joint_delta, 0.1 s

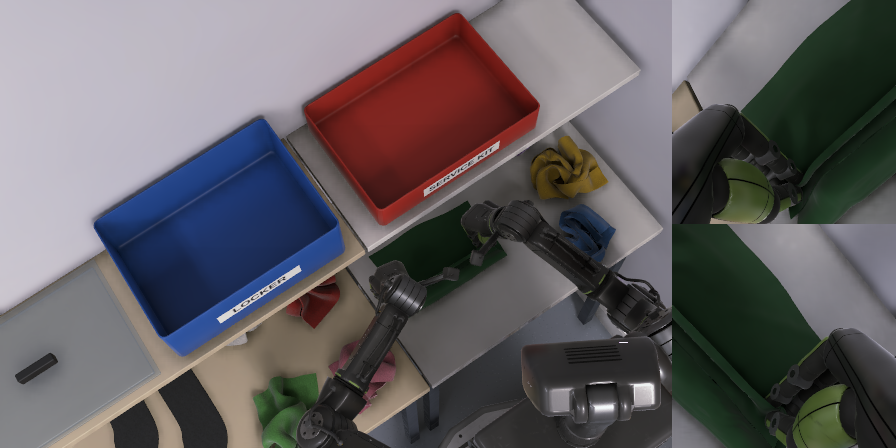R joints 17 17 -18 106 17 -90 11, 465 -176 20, -18 -4 -98, 96 20 -18, 0, tips 15 36 123, 23 47 125, 3 45 124, -13 47 122, -27 49 110. L joints 49 22 -70 97 31 -81 56, 467 30 21, -18 4 -98, -96 20 19, 0, tips 14 -38 125, 22 -50 125, 3 -48 126, -12 -47 122, -28 -49 109. Torso joints 428. Base. Camera -57 321 1932, 36 -13 -92, -55 -83 -10

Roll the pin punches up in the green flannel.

R502500499501500485503500t503523490i496485493m502494497r500500500l500500500 L500501502499514497491500t504467485i497517492m503510495r500500500l500500500 B500500500
